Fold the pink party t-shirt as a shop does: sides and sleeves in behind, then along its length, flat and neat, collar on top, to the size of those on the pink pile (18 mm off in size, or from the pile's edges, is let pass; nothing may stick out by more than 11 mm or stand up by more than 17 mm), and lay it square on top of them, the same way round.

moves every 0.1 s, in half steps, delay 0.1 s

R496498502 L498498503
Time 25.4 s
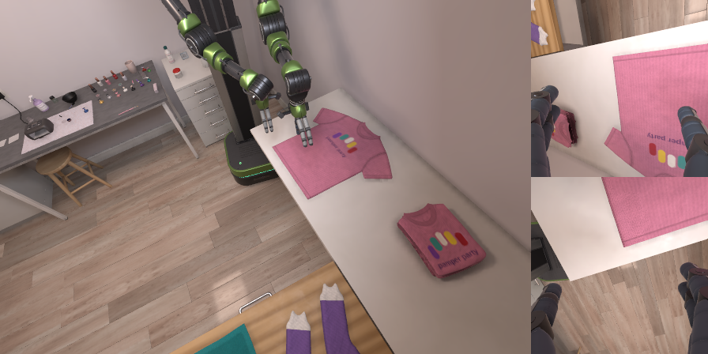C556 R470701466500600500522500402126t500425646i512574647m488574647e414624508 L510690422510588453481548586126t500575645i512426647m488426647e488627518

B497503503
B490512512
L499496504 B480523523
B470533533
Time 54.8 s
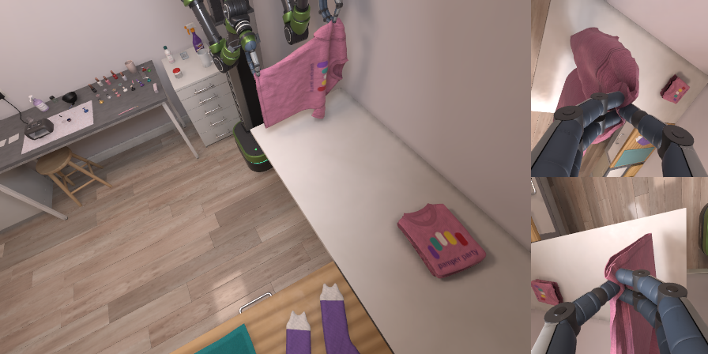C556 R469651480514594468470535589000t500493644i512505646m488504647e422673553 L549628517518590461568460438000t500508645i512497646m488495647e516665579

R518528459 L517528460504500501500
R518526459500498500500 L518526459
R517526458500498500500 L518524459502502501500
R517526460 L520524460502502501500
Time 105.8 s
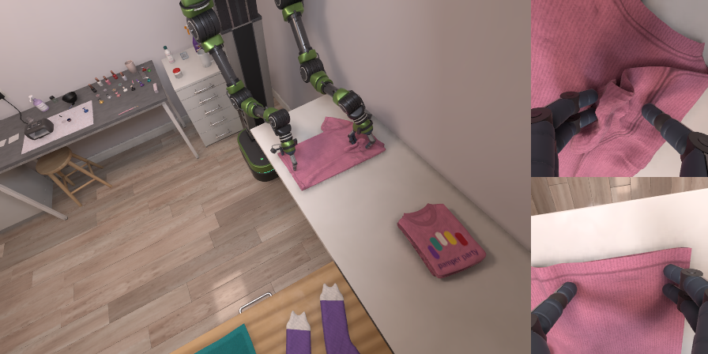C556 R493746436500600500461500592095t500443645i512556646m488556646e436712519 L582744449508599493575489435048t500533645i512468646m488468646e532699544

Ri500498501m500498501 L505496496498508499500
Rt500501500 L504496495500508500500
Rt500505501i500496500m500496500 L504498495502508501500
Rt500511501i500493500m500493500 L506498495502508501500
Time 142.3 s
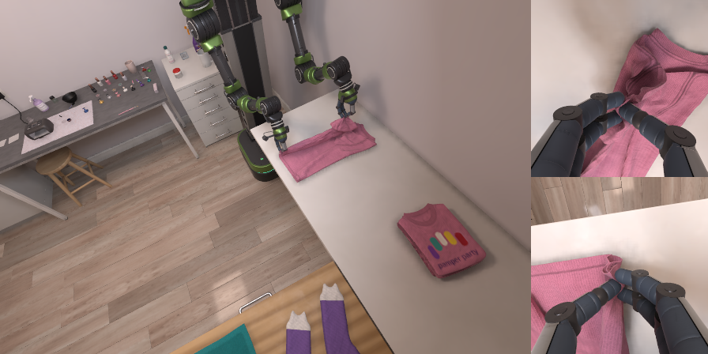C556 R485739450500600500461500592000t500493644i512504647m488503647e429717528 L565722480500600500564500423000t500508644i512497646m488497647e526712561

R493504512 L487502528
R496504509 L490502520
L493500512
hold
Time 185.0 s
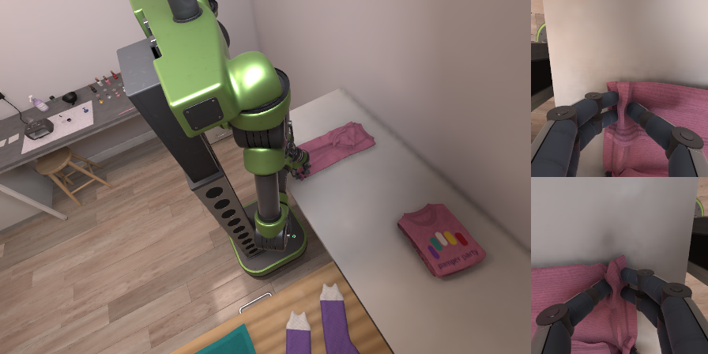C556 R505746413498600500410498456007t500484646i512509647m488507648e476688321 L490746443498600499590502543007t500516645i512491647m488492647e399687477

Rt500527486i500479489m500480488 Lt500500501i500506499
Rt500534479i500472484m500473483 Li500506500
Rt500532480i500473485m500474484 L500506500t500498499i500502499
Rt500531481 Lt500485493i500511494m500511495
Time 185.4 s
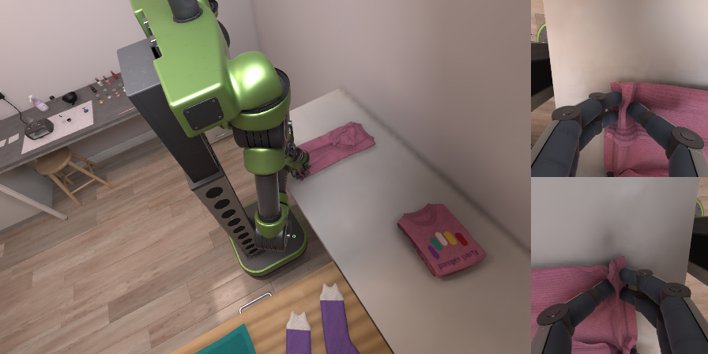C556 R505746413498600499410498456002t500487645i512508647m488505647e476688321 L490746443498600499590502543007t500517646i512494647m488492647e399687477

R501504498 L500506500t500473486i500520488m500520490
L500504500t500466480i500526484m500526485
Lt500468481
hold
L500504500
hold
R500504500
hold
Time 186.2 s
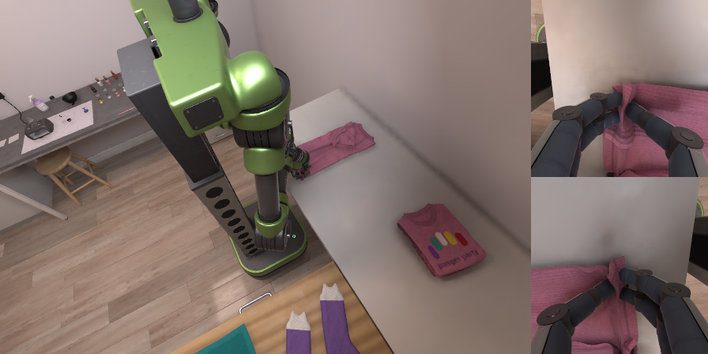C556 R505746413498600499410498456002t500487644i512507646m488505647e476688321 L490746443498600499590502543001t500514644i512496646m488495645e400687477

L499506502
hold
hold
L500504500
hold
hold
hold
hold
hold
hold
hold
hold
hold
hold
hold
hold
hold
hold
L497506500
Lm500523487
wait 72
L500504500
R501496498 L502496501
R503486500 L503486502
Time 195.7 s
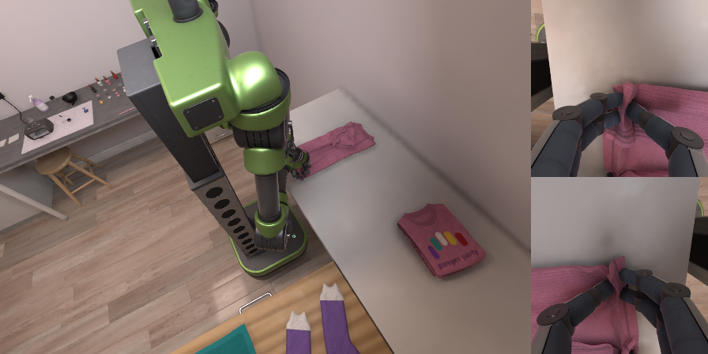C556 R505746413498600499410498456002t500487644i512507646m488505647e476688321 L490746443498600499590502543001t500514644i512497646m488496645e399687477

R507472500 L506472505
R510460503499502502500 L511458506499500502500
R515448506 L516446509
R521444508498502503500 L520442510498502503500
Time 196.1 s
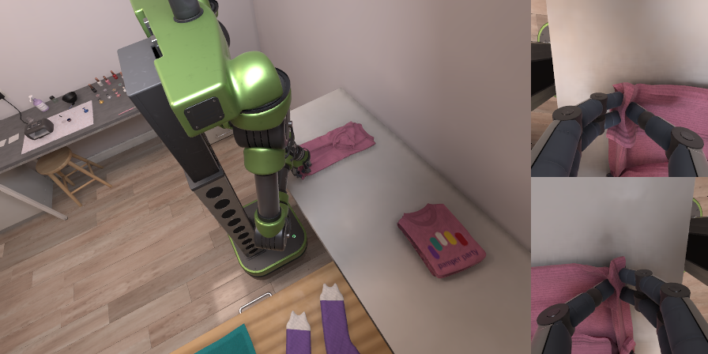C556 R506742413497600499410497456002t500487644i512507647m488505647e475689321 L491742443497600499590503543001t500514644i512497646m488496645e400687476

R526442512496500505500 L525442514499502504500
R532444514496500505500 L531444516498500506500
R535446516496500505500 L537446518498500506500
R540448520496500505500 L541450518498500506500
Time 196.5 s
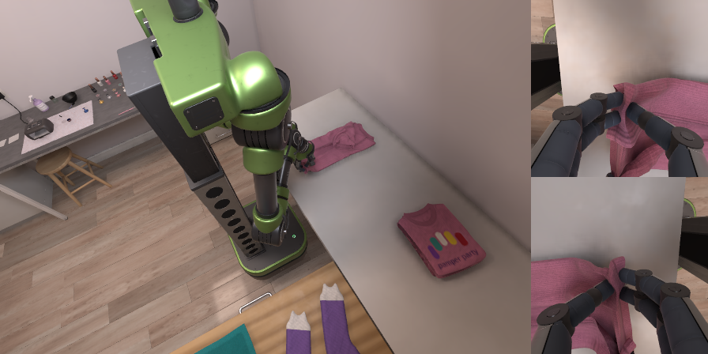C556 R510732415495600498410494457002t500487644i512507647m488505647e473691327 L495732446495600498590505543001t500514644i512497646m488496645e402689470

R544454521496500505500 L544452521498500506500
R546458522495500506500 L546456522498500506500
R549460521497500508500 L548460523497500508500
R550462523497500508500 L550464523497500508500
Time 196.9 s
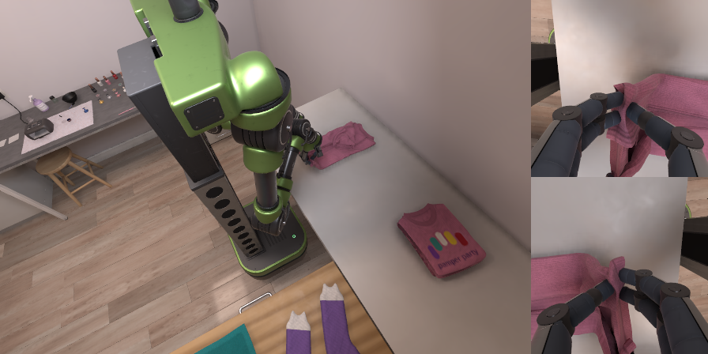C556 R517724418491600496410490457002t500487644i512507647m488505647e474694338 L502724449491600496590510543001t500514644i512497646m488496645e412693463

R554466525497500508500 L554468525497500508500
R554470525495500506500 L554470525497500508500
R555472526495500506500 L555472526497500508500
R556476525497500508500 L555476526497500508500
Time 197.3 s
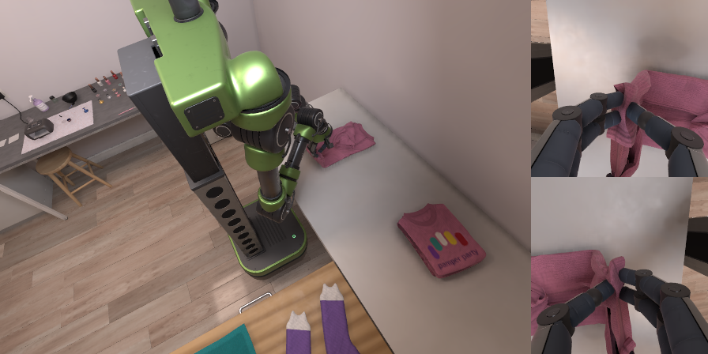C556 R525719422487599494411486457002t500487644i512507647m488505647e478696351 L510719453487599494589514542001t500514644i512497646m488496645e425695459

R558480526497500508500 L557478527497500508500
R558484526497500508500 L558484526497500508500
R557488527497500508500 L558490526496500509500
R558494529496500509500 L557496527496500509500
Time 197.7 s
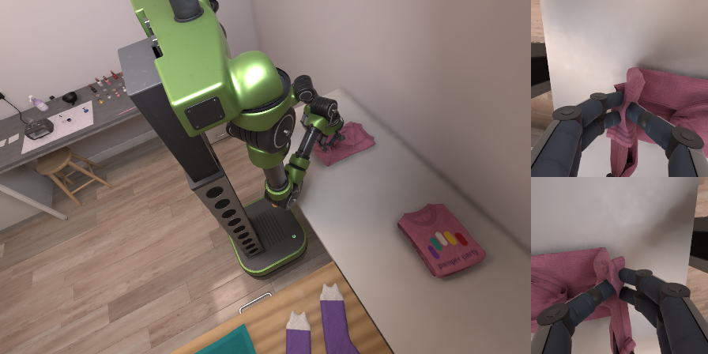C556 R536714427482598491412480458002t500487644i512507647m488505647e486696363 L521714458482598492588520542001t500514644i512497646m488496645e439696457

R558500529496502509500 L558500529496500509500
R560504527496500509500 L558504529496500509500
R558508526496500509500 L560506527496500509500
R558510526496500509500 L560510527496500509500
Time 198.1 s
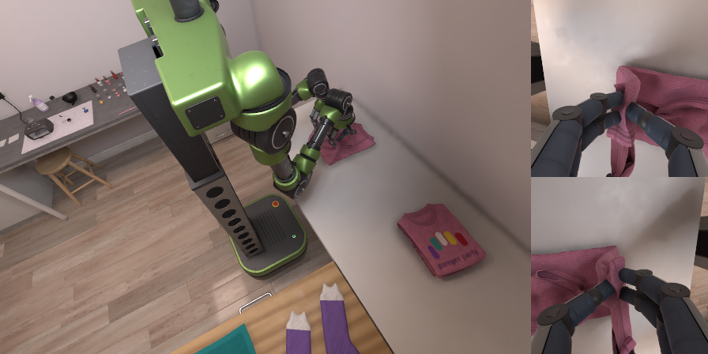C556 R547714432476596489413473459002t500488644i512508647m488505647e495694372 L532714463476596489587527541001t500514644i512497646m488496645e453694458

R558512526496500509500 L560512527496500509500
R560514527496500509500 L557514527496500509500
R558516526496500509500 L557516527496500509500
R555520526496500509500 L555520526496500509500
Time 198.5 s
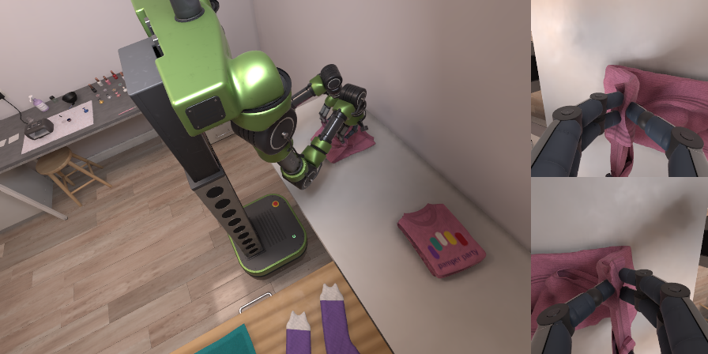C556 R557716437470594486415467460002t500488644i512508647m488505647e504691380 L542716467470594486585533540001t500514644i512496646m488496645e465691460

R554526525497500508500 L554524525497500508500
R550532523497500508500 L552530524497500508500
R549536521497500508500 L548536523497500508500
R544540521497502508500 L544540521498500506500
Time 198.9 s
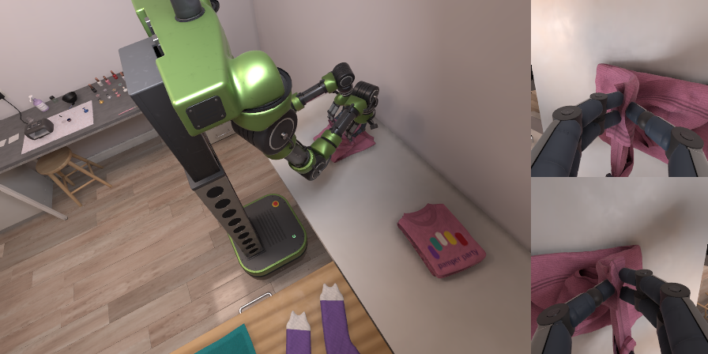C556 R567721442465592483417461460002t500488644i512508647m488505647e512686386 L552721472464592484583540540001t500514644i512496646m488496645e475687463

R541540518496502505500 L540540517496500505500
R534538515496500505500 L534538515496500505500
R526532512 L526532512
R518524509499500502500 L520524510499500502500
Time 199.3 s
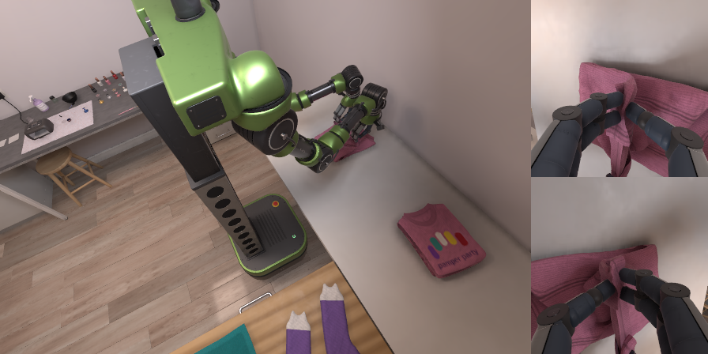C556 R574728445460590481419456462002t500488644i512508647m488505647e519682391 L559728475460590481581544538001t500514644i512496646m488496645e483683465

R509514504 L509514504
L503504502500500500500
hold
R498498499 L498498499
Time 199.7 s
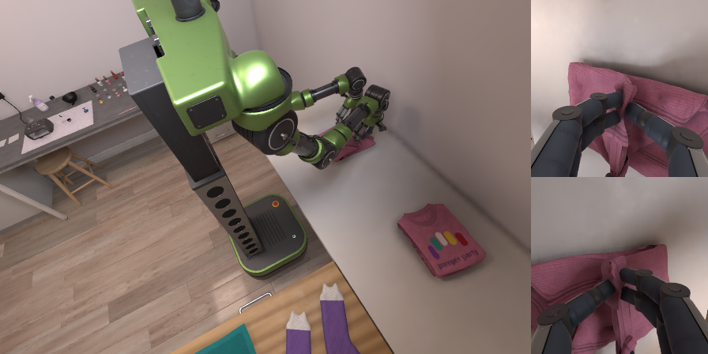C556 R577731446459589481419455462002t500488644i512508647m488505647e521680393 L562731477459589481581545538001t500514644i512496646m488496645e485681466

hold
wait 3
R498496499
R498496499500500503500
hold
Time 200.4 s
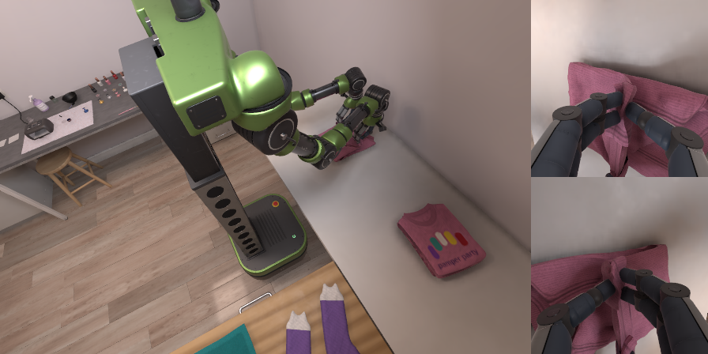C556 R577731446459589481419455462002t500488644i512508647m488505647e521680393 L562731477459589481581545538001t500514644i512496646m488496645e486681466

hold
R498500499500500500500
hold
hold
hold
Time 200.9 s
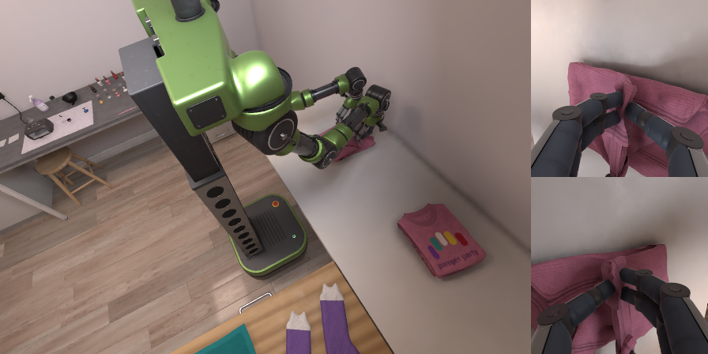C556 R577731446458589481420454462002t500488644i512508647m488505647e521680393 L562731477459589481581545538001t500514644i512496646m488496645e485681466

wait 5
R501500498 L502500501
R504502501 L506504502
R510506503 L512506504
R514510505 L515510506
R515514506 L518512509
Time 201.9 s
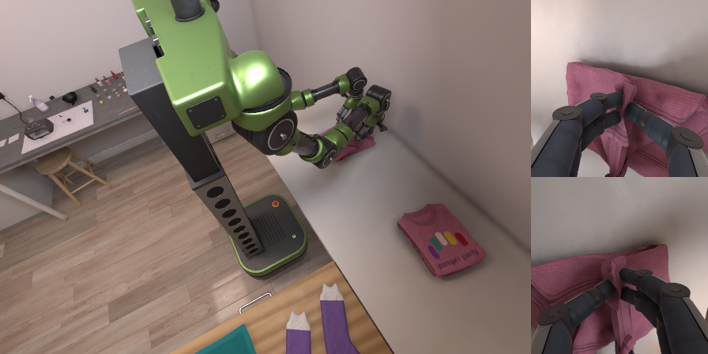C556 R578732446459589481420454462002t500488644i512508647m488505647e522679393 L563732477459589481581545538001t500514644i512496646m488496645e487680466

R517514508501500498500 L520514510
R518516509 L523514510
R520516507 L523514510500500500500
R520518507 L523518510
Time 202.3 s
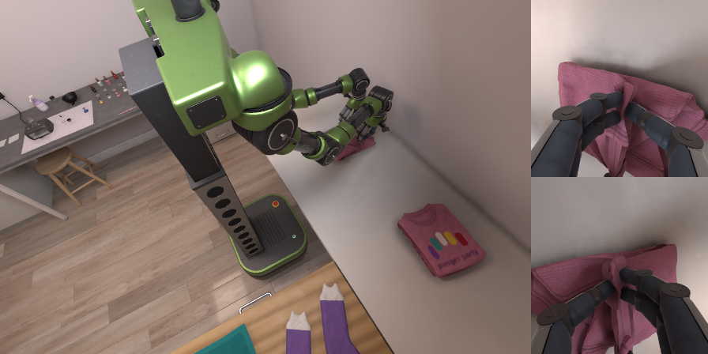C556 R581734448459589481419455462002t500488644i512508647m488505647e524677395 L566734478459589481580545538001t500514644i512496646m488496645e490677467

R521516508 L523518510
R518516509 L518518509
R517516508 L517514508
R514512505 L511512506
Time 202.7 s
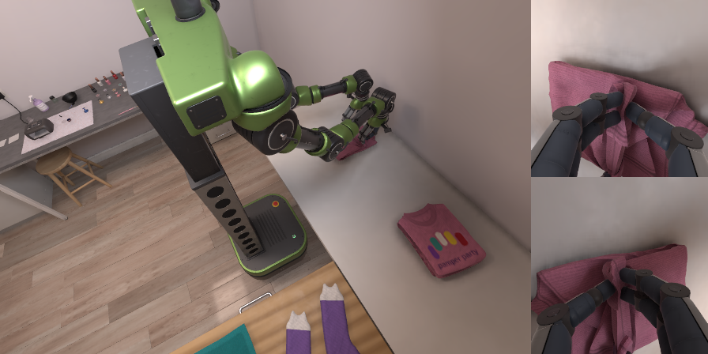C556 R585737449459589481419455462002t500488644i512508647m488505647e528674397 L571737480458589481580546538001t500514644i512496646m488496645e495673469

R509510504 L509508504
R506504502
hold
hold
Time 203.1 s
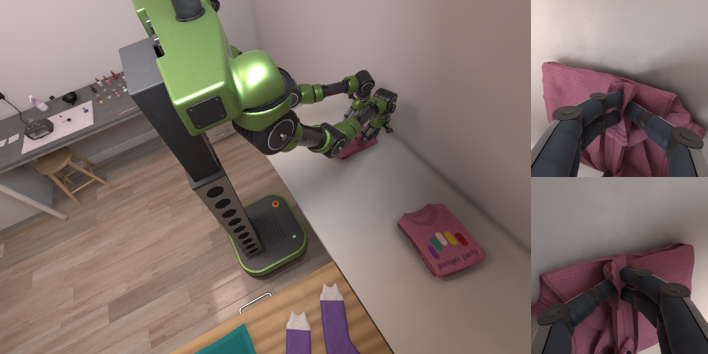C556 R587740451459589481419455462002t500488644i512508647m488505647e530672399 L573740481459589481580546538001t500514644i512496646m488496645e497671469

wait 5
L496498499
hold
hold
hold
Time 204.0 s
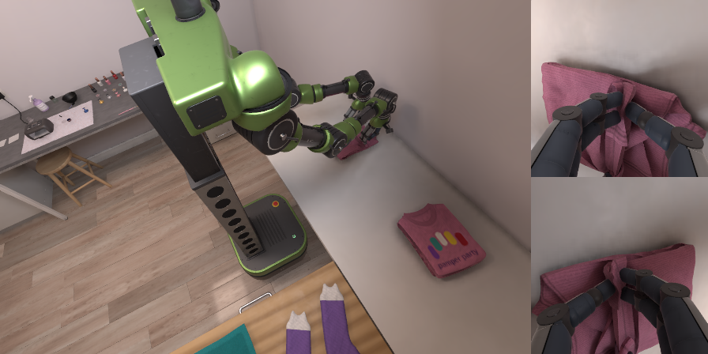C556 R587740451459589481419455462002t500488644i512508647m488505647e530672398 L573740481459589481580545538001t500514644i512496646m488496645e497672469

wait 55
Rt500527484i500476486m500476486 Lt500472483i500522487m500520488
Rt500508496i500496496m500497496 Lt500490495i500501497m500500498
Rt500479502i500525500m500527501 Lt500520502i500473502m500471503
Rt500464502i500536500m500538500 Lt500535502i500457501m500459502
Rt500460501i500536500m500537500 Lt500539501i500458500m500460500
Rt500477500i500524499m500525499 Lt500522500i500475499m500476499
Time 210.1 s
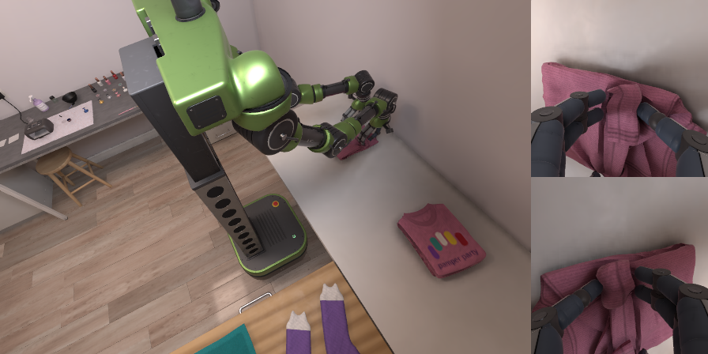C556 R587740450459589481419455462035t500473646i512525647m488524648e530672398 L573740481459589481580546538035t500528646i512477648m488475648e497672469

Rt500492499i500511499m500511499 Lt500510499m500490499
Lt500504500i500498500
Rt500501500i500501500
R500498500501500496500 L500498500502500497500
R500496500503500492500 L502498501503500492500
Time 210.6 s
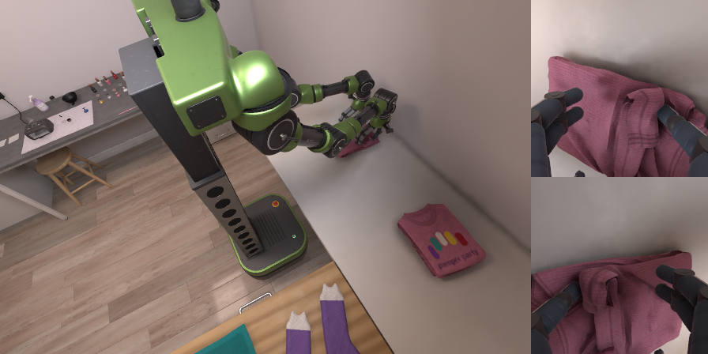C556 R587740450459589481419455462080t500451645i512548647m488547647e530672398 L573740481459589481580545538081t500550646i512452647m488452647e497672469

R502494501506500489500 L503498502506500489500t500501499
R503494502506500485500 L503496502508500486500
R503494502509498482500 L504494501508500483500
R503494502509498482500 L504494501509500482500t500499500
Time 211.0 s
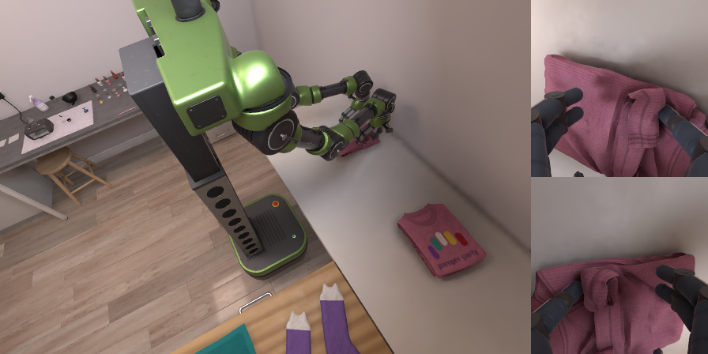C556 R588740451463591483417459461079t500451645i512548647m488547647e528674397 L574740482463591483582541539081t500551645i512452647m488452647e494674468

R503494502510500480500 L504494501510500480500
R503492502510500480500 L502494501510500480500t500498501
R502494501508500479500 L502492501510500480500
R502490501508500479500 L502488501508500479500
